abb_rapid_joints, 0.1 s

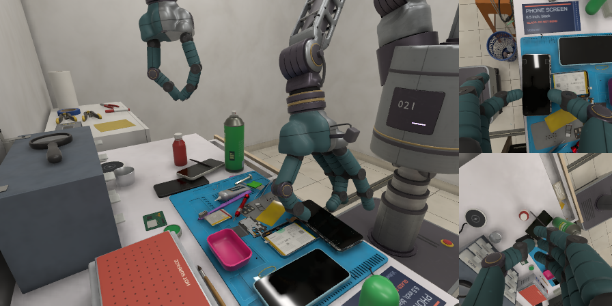R joints 17 61 18 48 -33 79 -149, 857 -357 1021, -10 6 -99, -87 47 12, 3, tips 0 -16 232, 37 8 232, 0 16 235, -37 8 232. L joints -53 94 -61 88 49 41 166, 706 76 783, 6 34 -94, 99 -10 3, 57, tips 0 43 217, 37 -125 232, 0 -42 219, -37 -125 232. Torso joints 175. Camera 1126 372 1135, -48 -79 -39, -85 52 -2
T_ROB_R: MoveAbsJ [16.6,60.6,17.5,47.9,-33.4,78.8,-149.4], vmax, fine, tool0;
T_ROB_R: g_MoveTo 3.3;
T_ROB_R: Set_thumb [0.0,-16.0,231.5];
T_ROB_R: Set_index [36.8,8.2,232.4];
T_ROB_R: Set_middle [0.0,15.6,234.9];
T_ROB_R: Set_ring [-36.8,8.2,232.4];
T_ROB_L: MoveAbsJ [-52.7,94.5,-61.4,88.4,49.1,40.7,165.8], vmax, fine, tool0;
T_ROB_L: g_MoveTo 57.3;
T_ROB_L: Set_thumb [0.0,43.4,216.9];
T_ROB_L: Set_index [36.8,-124.5,232.2];
T_ROB_L: Set_middle [0.0,-42.2,219.5];
T_ROB_L: Set_ring [-36.8,-124.6,232.0];
Set_torso [175.4];

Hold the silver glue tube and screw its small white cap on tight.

T_ROB_R: g_MoveTo 0.0;
T_ROB_R: Set_thumb [0.0,-10.7,229.4];
T_ROB_R: Set_index [36.9,8.1,232.5];
T_ROB_R: Set_middle [0.0,4.9,231.0];
T_ROB_R: Set_ring [-36.9,8.1,232.5];
T_ROB_L: MoveAbsJ [-52.8,94.2,-61.6,88.5,48.9,41.1,165.8], vmax, fine, tool0;
T_ROB_L: g_MoveTo 65.7;
T_ROB_L: Set_thumb [0.0,48.5,227.6];
T_ROB_L: Set_index [36.9,-146.4,220.5];
T_ROB_L: Set_middle [0.0,-46.3,230.2];
T_ROB_L: Set_ring [-36.9,-146.4,220.4];
